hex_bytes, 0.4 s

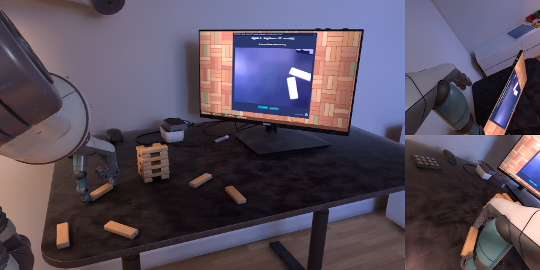R -275 403 764, 0 100 -1, 46 1 89, 47, tips 22 13 153, 21 105 155, 9 54 93. L 101 -175 1160, 0 100 0, -86 0 -50, 119, tips 21 14 152, 30 -130 154, 6 -130 154. Camera 424, 0 32 95, 100 1 0

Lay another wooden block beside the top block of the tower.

8017FD7A9800800800BFB80A8788028107947FF8007FB7B57FF800800800800800000800800800800800800800800800
